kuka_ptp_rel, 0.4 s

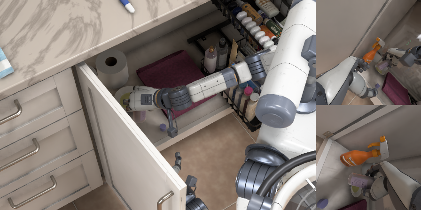R joints 26 24 -55 91 -11 -60 27, 509 -108 140, 32 -40 -86, 88 46 11, 32, tips 15 23 124, 24 71 126, 7 69 125, -10 43 56, -22 42 51. L joints -13 21 -35 84 20 17 71, 367 13 115, 34 -90 -28, -93 -36 -1, 66, tips 15 -6 125, 21 -87 125, 4 -87 125, -12 -88 122, -28 -90 109. Torso joints 55. Camera 41 672 1585, 24 -47 -85, -91 -42 -2

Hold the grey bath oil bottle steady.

R: PTP_REL {A1 -2.26, A2 6.24, A3 -4.65, A4 8.80, A5 -1.60, A6 4.71, A7 -6.32}
R: GRIP(17.7)
L: GRIP(66.8)
